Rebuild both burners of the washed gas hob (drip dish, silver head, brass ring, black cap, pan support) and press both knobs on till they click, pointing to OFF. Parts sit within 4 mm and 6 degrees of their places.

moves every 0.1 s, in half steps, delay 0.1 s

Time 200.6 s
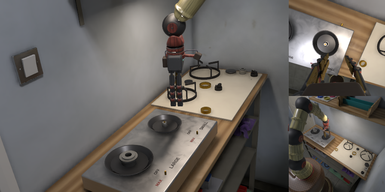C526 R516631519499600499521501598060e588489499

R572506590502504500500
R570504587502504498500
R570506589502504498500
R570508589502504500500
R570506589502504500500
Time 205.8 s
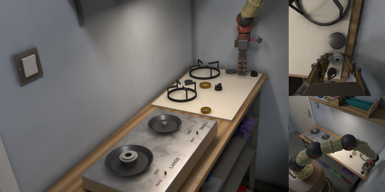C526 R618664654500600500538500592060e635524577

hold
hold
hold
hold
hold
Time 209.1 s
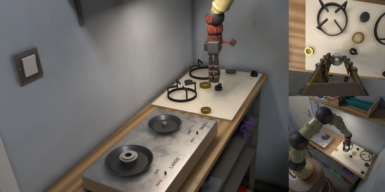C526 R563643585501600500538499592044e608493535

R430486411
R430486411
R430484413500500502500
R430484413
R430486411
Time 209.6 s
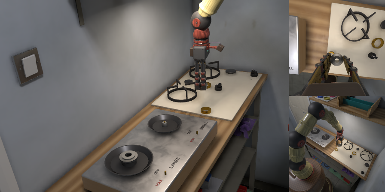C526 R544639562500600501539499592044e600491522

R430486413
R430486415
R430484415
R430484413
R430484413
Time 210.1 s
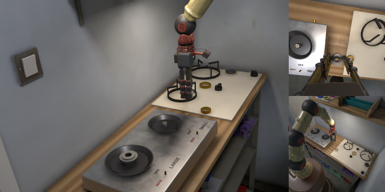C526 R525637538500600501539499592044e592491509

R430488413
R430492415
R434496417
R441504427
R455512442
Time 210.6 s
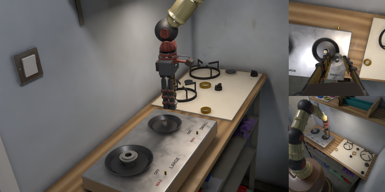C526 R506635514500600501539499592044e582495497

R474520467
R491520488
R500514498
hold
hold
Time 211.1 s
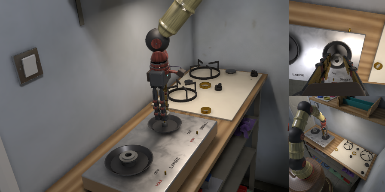C526 R499640505500600501539500592044e577500494

hold
hold
R504496502
R506496504
R506496504
hold
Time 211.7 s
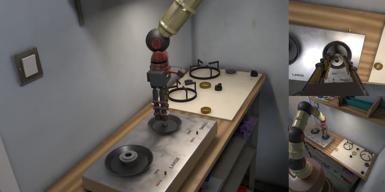C526 R499640506500600500538500592044e577500494

hold
hold
R504510500500498500500
R504524498
R504530498
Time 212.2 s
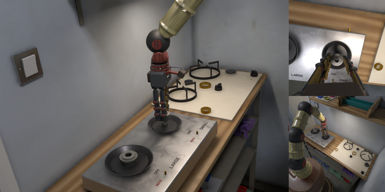C526 R500642506500600500538500593044e576500494

R502526500
R504518500
R504510500
R504502500
hold
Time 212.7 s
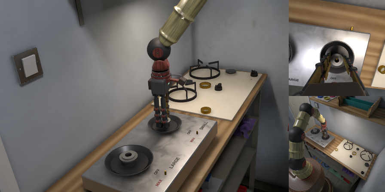C526 R500648506500600500538500593044e574504494

hold
R504498502500500500514
hold
hold
R504496500
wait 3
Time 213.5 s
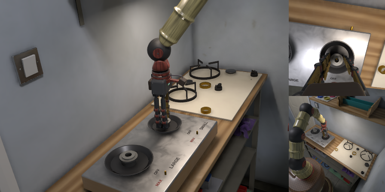C526 R500648506500600500538500593052e574504494

hold
hold
hold
R502474502
R504450502
R504422506
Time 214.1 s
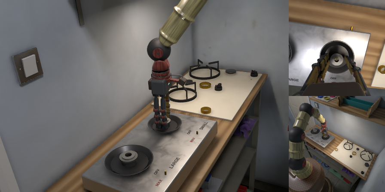C526 R500647506500600500538500593058e574504494

R511410513
R522416539
R537440568498500498516
R548468588
R551486597500500500500
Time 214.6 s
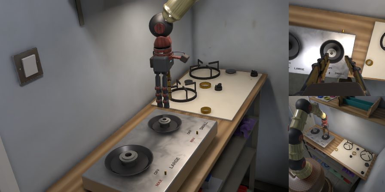C526 R504628514500600500538500593058e584492497

R553500597
R551506595
R553512595
R553514595
R553514595
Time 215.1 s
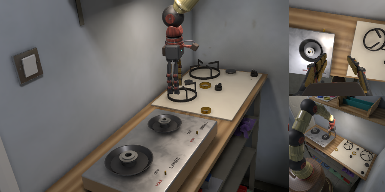C526 R517628539500600499538501593074e591490509

R553514597
R553514597
R553514595
R553514595
R553514595
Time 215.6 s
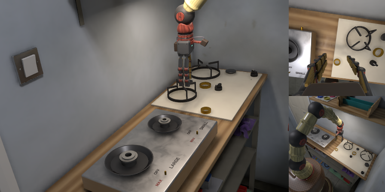C526 R531633565500600499538501593074e596493522

R551514595
R551514595
R553516595
R551516597
R551518595
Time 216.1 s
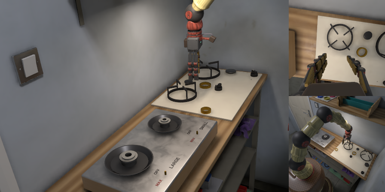C526 R544637591500600499538501593074e600498536

R552522593
R550530589
R546538580
R535546562
R524550541
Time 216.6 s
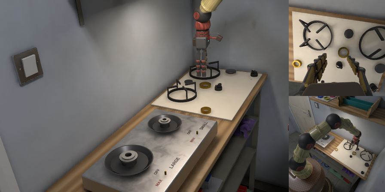C526 R557645616500600499538501593074e605508552

R511542519
R504528502
R500512496
hold
hold
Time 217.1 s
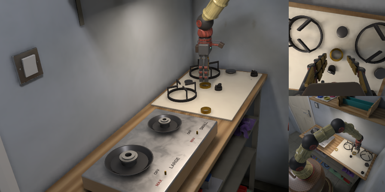C526 R560656622500600500538500593074e604515557

hold
hold
R498496496
R498496494
hold
hold
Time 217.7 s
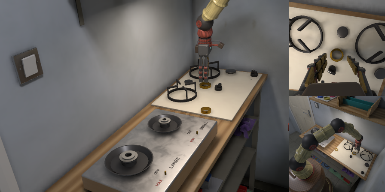C526 R560656621500600500538500593074e604515557

hold
R500510498
R498526496
R498536496
R498536498500502500500
R502528498
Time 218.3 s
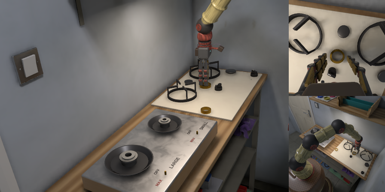C526 R559661621500600500538500593074e603519559

R502518496
hold
hold
hold
R500496498500500500480
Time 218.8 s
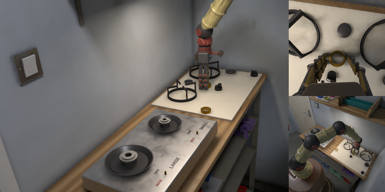C526 R559666621500600500538500592074e602522560

hold
hold
hold
hold
hold
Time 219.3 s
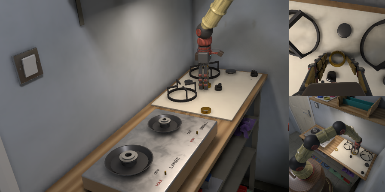C526 R559666621500600499538500592069e602522560

hold
hold
hold
R500498498500500500492
hold
hold
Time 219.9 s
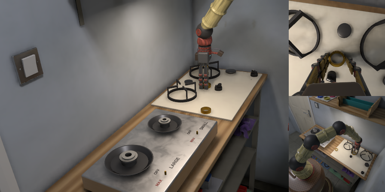C526 R559666621500600499538501592059e602522560

Re494502508
hold
hold
hold
R502474496
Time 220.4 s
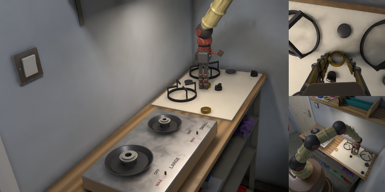C526 R559666621500600499538501592059e602522561

R500448496
R494416490502500500500
R489402475
R474408451
R462428426
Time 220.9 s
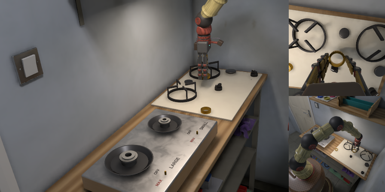C526 R558649618500600501539500592059e604512555

R450454409
R447468403
R445480399
R445484399
R447488399
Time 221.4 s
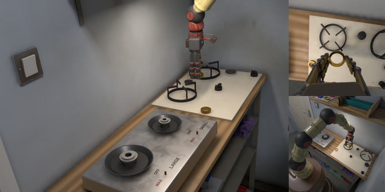C526 R544639594500600501538499592059e600500540

R447488399
R447490399
R447488401
R447490401
R447490401
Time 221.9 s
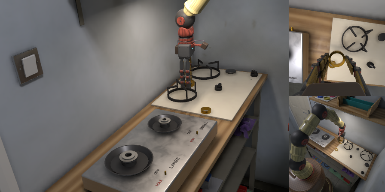C526 R530637567501600501538499592059e593496525

R447488401
R447488401
R449490401
R449490403
R449488403
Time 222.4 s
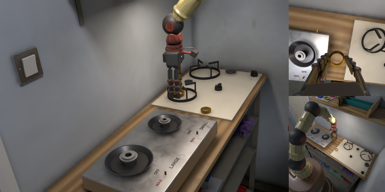C526 R515636540501600501538499592059e587495512

R447488403
R447490401
R447490401
R449490403
R449488403
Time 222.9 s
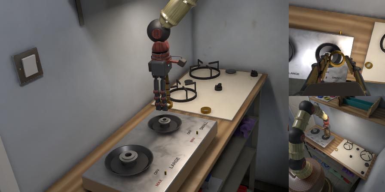C526 R500634513501600501538499592059e580497498

R449490403
R449488401
R449488401
R449488403
R449490403
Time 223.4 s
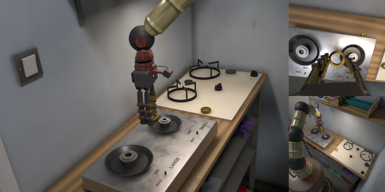C526 R486632487501600501538499592059e573502485

R449492403
R447496403500498502500
R451500405
R458508418
R467514436
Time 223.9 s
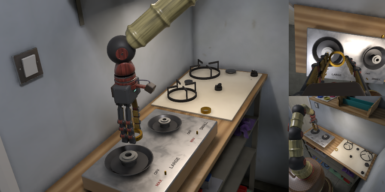C526 R471632461501600501538499593059e565512472

R482520463
R495520486
R504512500
R504500502
hold
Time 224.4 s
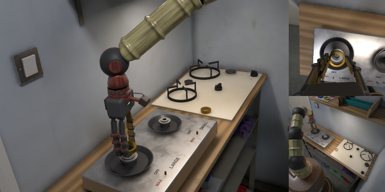C526 R467637454500600501538499593059e561520467

hold
hold
hold
R504494502
R506494504
hold
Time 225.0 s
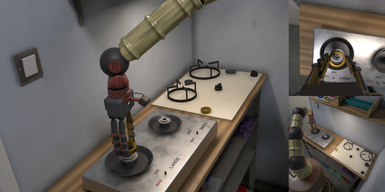C526 R467637454500600501538499593059e561520467

R506496502
hold
hold
R502506500
R500516498
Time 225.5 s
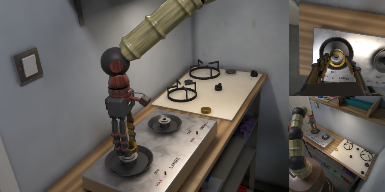C526 R468638454500600501538499593059e561519467

R500522498
R502518498
R504512500
R504506500498502502500
hold
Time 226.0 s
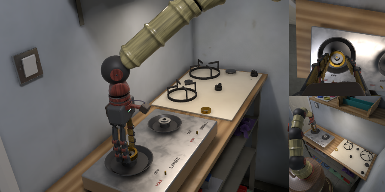C526 R467644454500600501538499593059e559523467

hold
R502496502500500500513
hold
R504496500
R504496500
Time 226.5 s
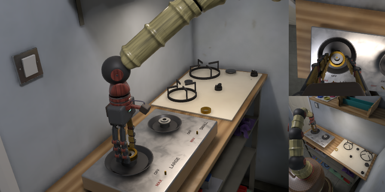C526 R467644454500600500538500592060e559523467

hold
hold
hold
hold
R504476502
R508454506
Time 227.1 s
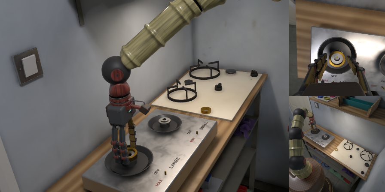C526 R467644454500600500538500592072e559523467

R523442525
R546450550
R559466571
R568484579500500498488
R570498583
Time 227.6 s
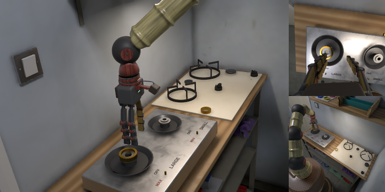C526 R477633465499600500539501592072e566510473

R570504583
R570506583
R570506583
R572508584
R572508584
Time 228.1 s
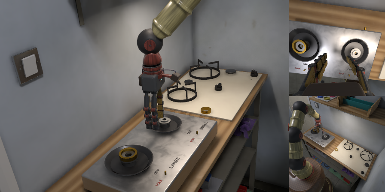C526 R494635488500600499539501592072e576500484

R570510583
R568508583
R570508583
R570508583
R572510584
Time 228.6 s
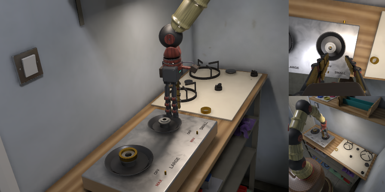C526 R513639510500600499538501592060e584495495

R570508583
R570510583
R568510583
R570512581
R570514581
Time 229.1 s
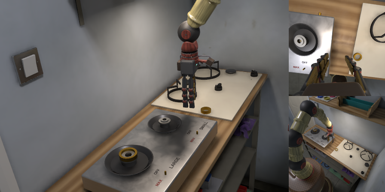C526 R531642533500600499538501592060e592492507

R568520579502498500500
R564526575
R553534563
R540540546
R521536525
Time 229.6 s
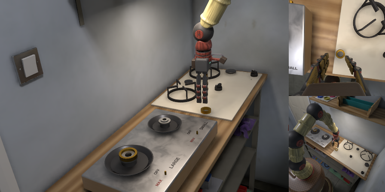C526 R546650552500600499538501593060e597494519

R508526508
R502514500
R502502498
hold
hold
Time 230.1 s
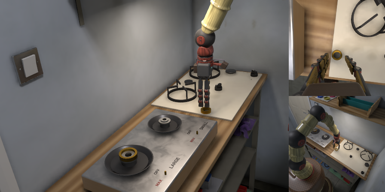C526 R548655554500600500538500593060e595498522

R502512500
R502528500
R502538498
R502538500502502500500
R504530500
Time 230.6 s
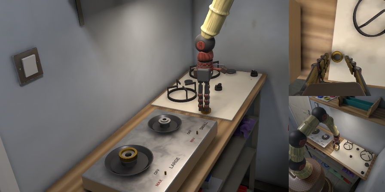C526 R548662554500600500538500593060e593502524

R504520500
hold
R502500500
R502496500500500502480
hold
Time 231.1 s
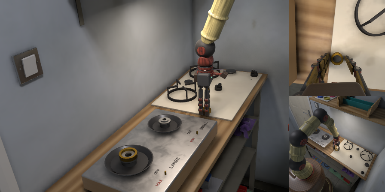C526 R548666554500600501538499592060e590505525

hold
R502498500
hold
hold
hold
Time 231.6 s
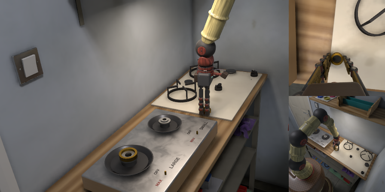C526 R548666554500600501538499592045e590505525

hold
R502496500500500500493
hold
hold
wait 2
R502496500500500500504
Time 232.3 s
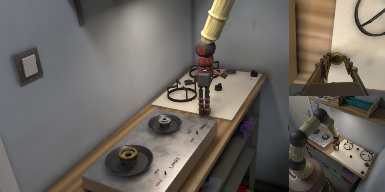C526 R548666554500600501539499592045e590505525

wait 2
R502478498
R496456494
R479438477
R462432458
R445434443
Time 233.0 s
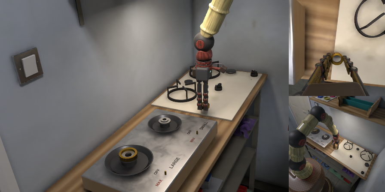C526 R545657551499600501539499592045e593500522

R437444437
R433452433
R433456433
R433458433
R433462431
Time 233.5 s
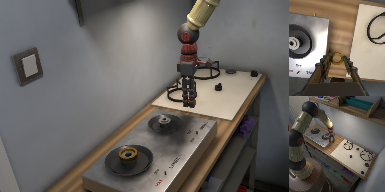C526 R527643533500600501538499592045e591494509

R431464431
R431466431
R431468431
R435474433498498500500
R443484443
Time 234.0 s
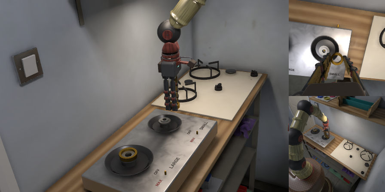C526 R508635514500600501538499592045e585495498

R456498454498500502500
R475510473
R492514490
R502510500
hold
